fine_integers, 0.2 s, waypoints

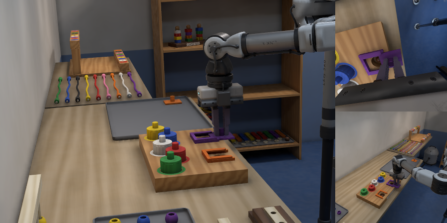R 581 195 53, 0 1 -100, -100 0 0, 15. Base. Camera 920 1574 481, -14 -96 -25, -99 15 -5
58064,19531,5295,-22221,22170,128,1453,0,0,0

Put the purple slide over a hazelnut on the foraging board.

59452,19586,5195,-22213,22164,126,703,-6,8,1
